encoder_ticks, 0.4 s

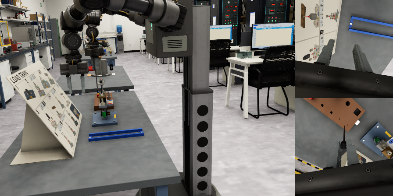R joints 113 33 -120 125 -65 6 127, 439 -233 1016, 1 0 -100, -78 62 -1, 13. L joints 108 34 -121 110 -66 7 -108, 499 263 991, 0 0 -100, -100 2 0, 42. Torso joints 794. Base. Camera 351 1436 1242, -13 -96 -25, -99 14 -5
3335,2418,680,3473,1308,2113,3495,13,3280,2437,670,3297,1302,2132,816,42,794,0,0,2048

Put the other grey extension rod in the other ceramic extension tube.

3417,2309,772,3478,1291,2239,3500,0,3281,2437,670,3298,1301,2132,816,42,793,0,0,2048
